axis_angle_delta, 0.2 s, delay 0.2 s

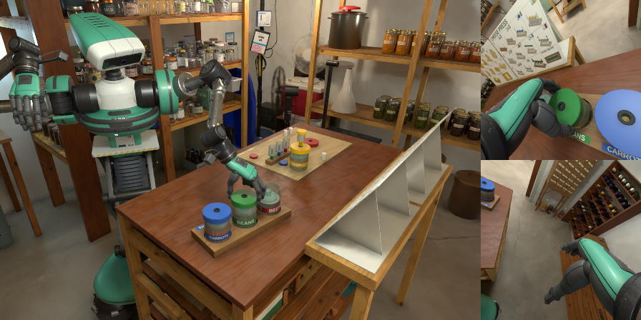R 375 -211 358, 0 0 -100, 100 0 0, 96, tips 15 -12 123, 21 106 124, 4 106 125, -13 107 122, -28 104 102. L 626 361 118, -1 -1 -100, -51 -86 1, 76, tips 15 -1 125, 24 -93 125, 6 -92 125, -10 -40 61, -21 -40 55. Base. Camera 1440 76 686, -85 28 -45, 31 95 0

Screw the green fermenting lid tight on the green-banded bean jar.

right position: 0.0 0.0 0.0
left position: 0.2 0.0 -0.6; rotation: -0.02 -0.01 -1.00 22.5; gripper: 6.2; thumb: 0.4 -5.2 -1.0; index: -0.2 2.9 -0.2; middle: 0.0 2.6 -0.5; ring: 0.0 -0.1 -0.3; little: 0.0 -0.1 -0.2
base: 0.0 0.0 0.0
